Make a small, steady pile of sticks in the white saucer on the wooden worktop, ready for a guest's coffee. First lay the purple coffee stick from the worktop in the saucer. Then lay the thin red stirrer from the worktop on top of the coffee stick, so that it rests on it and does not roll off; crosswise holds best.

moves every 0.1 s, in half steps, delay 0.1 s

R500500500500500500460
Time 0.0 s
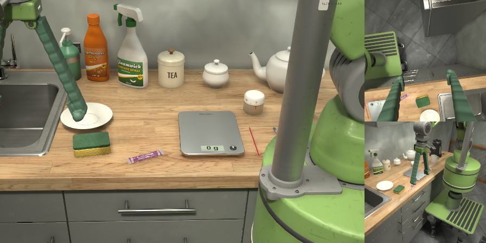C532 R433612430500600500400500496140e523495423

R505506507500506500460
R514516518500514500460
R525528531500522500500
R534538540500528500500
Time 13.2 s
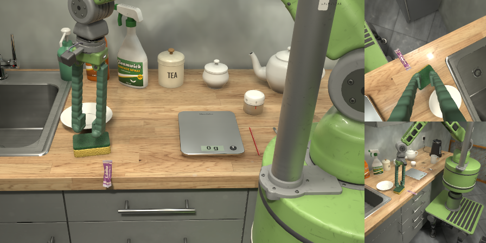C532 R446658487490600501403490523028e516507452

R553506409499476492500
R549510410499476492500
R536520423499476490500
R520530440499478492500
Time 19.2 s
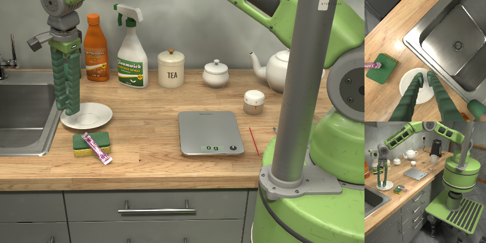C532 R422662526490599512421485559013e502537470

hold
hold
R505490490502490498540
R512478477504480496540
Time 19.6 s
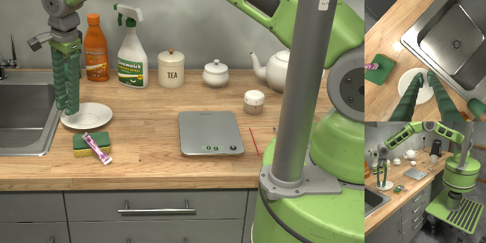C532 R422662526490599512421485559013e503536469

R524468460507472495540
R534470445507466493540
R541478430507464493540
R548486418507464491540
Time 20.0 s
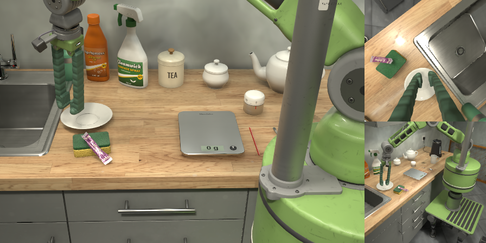C532 R428656517490598515409485539029e507522461

R553494411505464488540
R553500411505466488540
R553506413505466490540
R551510415503464490538
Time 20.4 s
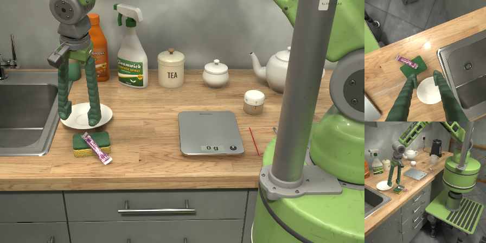C532 R439655497492598518401490513065e512510450

R543520428503464488500
R534530443503466488500
R524532460503472490500
R517524476503478492500
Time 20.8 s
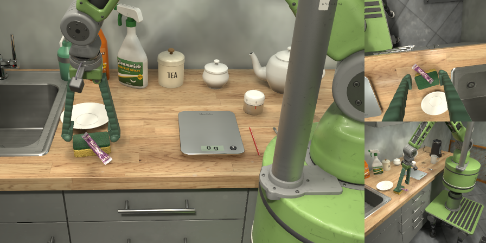C532 R447660483494598520401497486098e512507443

R507514489501488494500
hold
R500500500
hold
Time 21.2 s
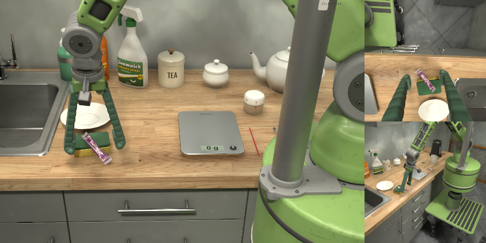C532 R449663481496598521402500478098e511508443

R500502500
R500514500
R500526500
R500534500
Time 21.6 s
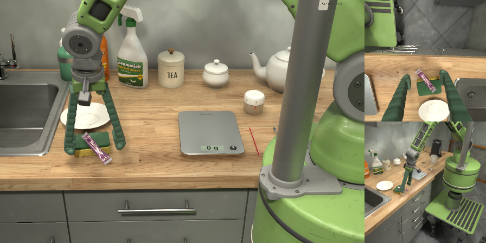C532 R449665480496598521402500479098e510510444

R500536500
R500530500
R498520500
R500510500
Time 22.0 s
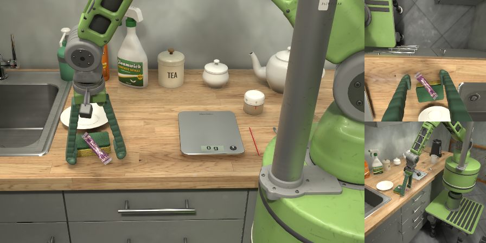C532 R449671481496598521402500479098e507513445

hold
hold
R500500500500498502460
R500500500500500502460
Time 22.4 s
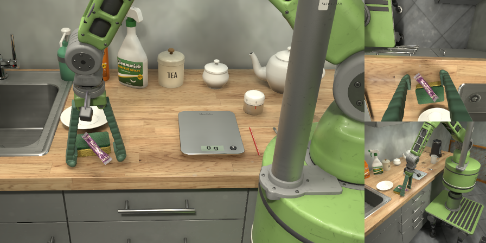C532 R449672481496598521402500479098e507514445

R500498500500500500460
hold
hold
R500502500500500500460
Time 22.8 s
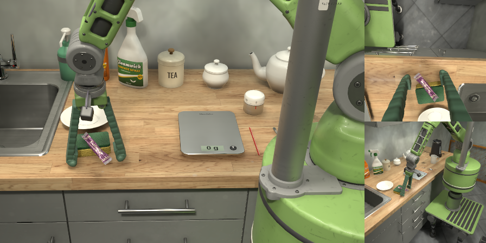C532 R449672481495598521402500478090e507513445

R500502500500500500460
R500500500500500500460
R500498500500500500460
R500500500500500500468
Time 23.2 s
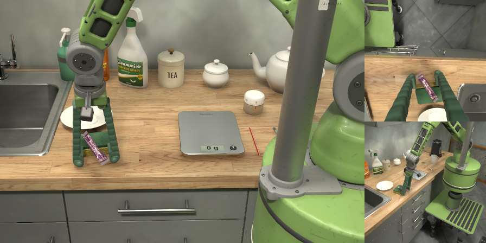C532 R449672481495598521402500478055e507513445

hold
hold
hold
hold
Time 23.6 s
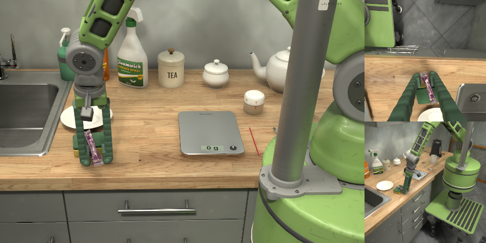C532 R449672481495598521402500478028e507514445

hold
hold
R500500500500498500492
R498500502500496500500
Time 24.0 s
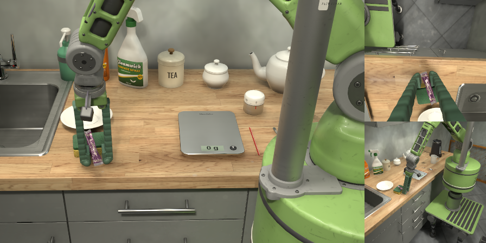C532 R449672481495598520402500478028e507514445

R498498504500496498500
R500498502500496498490
R500500502500496500490
R500500502500496500495
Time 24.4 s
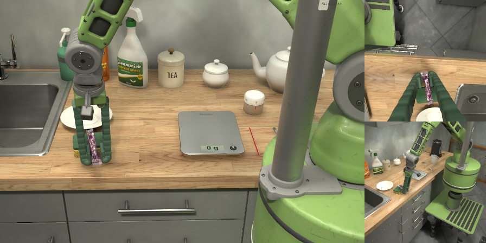C532 R449672481495598520403501475017e507514445

hold
hold
hold
hold
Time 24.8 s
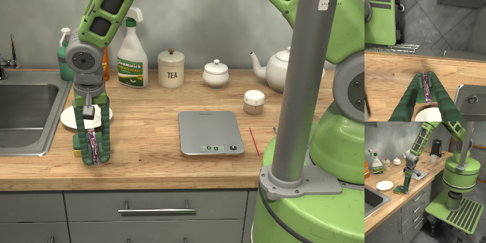C532 R449672481495598520404501474014e507514445

hold
hold
R500500500500500500496
hold
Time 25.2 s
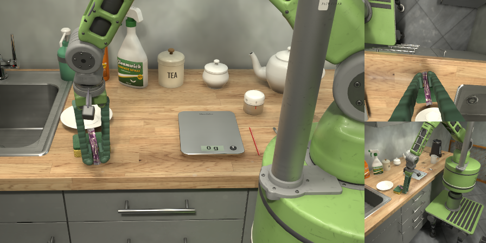C532 R449672481495598520404501474014e507514445

hold
hold
hold
hold
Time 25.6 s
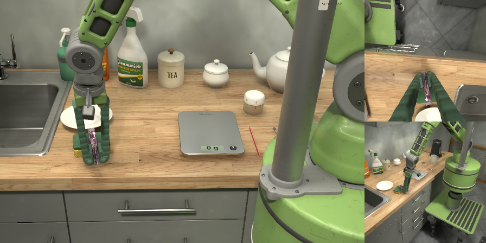C532 R449672481495598520404501474010e507514445

hold
hold
R500488500
R500474500
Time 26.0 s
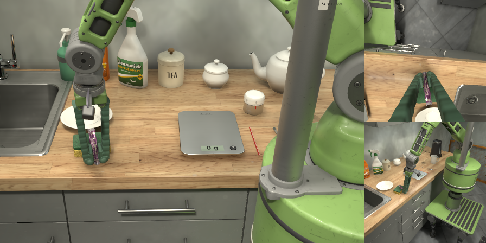C532 R449672481495598520404501474010e507513445

R500462500
R500456500
R500458500
R500466500
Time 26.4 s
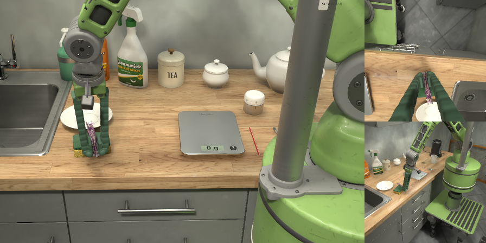C532 R448663481495598520404500474010e512508443

R500482500
hold
hold
R500500500
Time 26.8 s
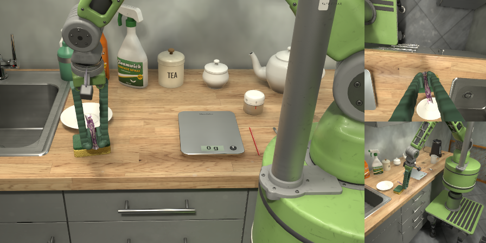C532 R448660481495598520404501474010e513507443

hold
hold
hold
R495498510498506504500
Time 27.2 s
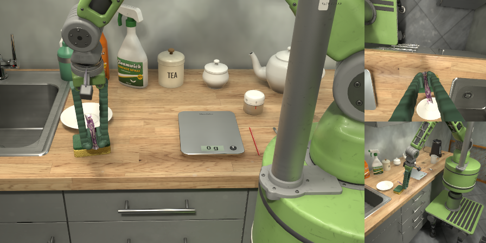C532 R448660481495598520404501474010e513507443

R490494519493514507500
R485494531489522511500
R480496538487528513500
R473498548487530513500
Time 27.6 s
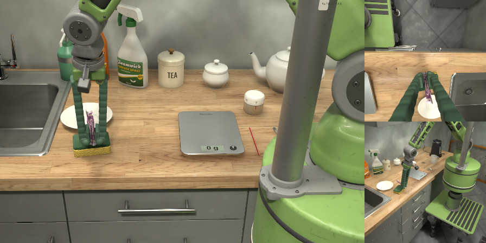C532 R446659486492598515401494486010e514508448

R470498557487530513500
R470500563487528513500
R467500565486528515500
R465502565485528513500
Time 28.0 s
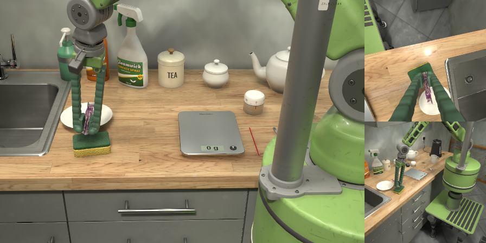C532 R440659499485599507402484509010e514513459

R463502567485528511500
R463506567485530511500
R465510565485530511500
R468512563485528511500
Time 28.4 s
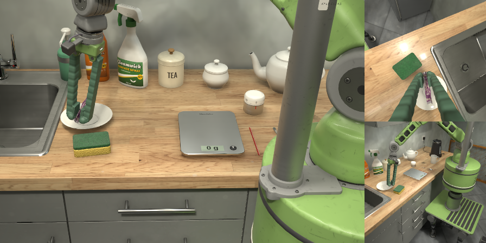C532 R432660513479598499408480533010e512522470

R470516557483528510500
R475516550483528510500
R480516540483528508500
R483512530485524507500
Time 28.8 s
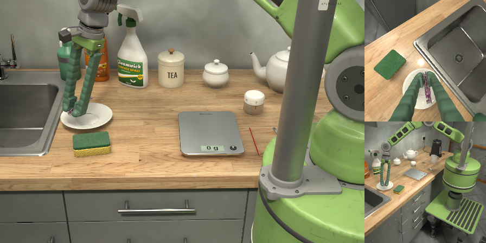C532 R426663525472596492418480554010e512534479

R488510523487518505500
R493504513494510503500
hold
hold
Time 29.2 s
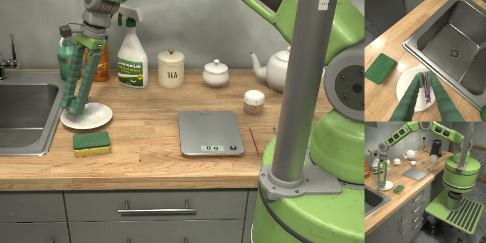C532 R424664529468594488425483564010e512538483

hold
R500512500502498502500
R498522502502496502500
R498524502502494500500
